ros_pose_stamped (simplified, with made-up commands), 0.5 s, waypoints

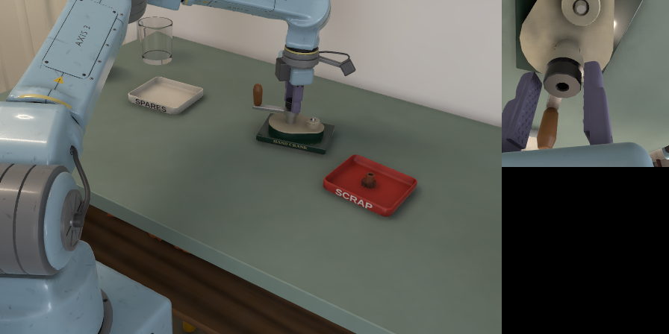R 648 -53 78, 0 -1 -100, -73 -68 1, 39. Base. Camera -187 -410 527, 73 39 -55, 50 -86 6
pose: {position: {x: 0.6483, y: -0.0532, z: 0.0776}, orientation: {x: 0.917, y: -0.399, z: 0.000, w: 0.004}}
gripper: {position: 0.0387}
base: {forward: 0.0000, left: 0.0000, turn_left: 0.000}

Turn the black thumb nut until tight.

pose: {position: {x: 0.6654, y: -0.0581, z: 0.0777}, orientation: {x: 0.995, y: 0.099, z: -0.001, w: 0.002}}
base: {forward: 0.0000, left: 0.0001, turn_left: 0.000}
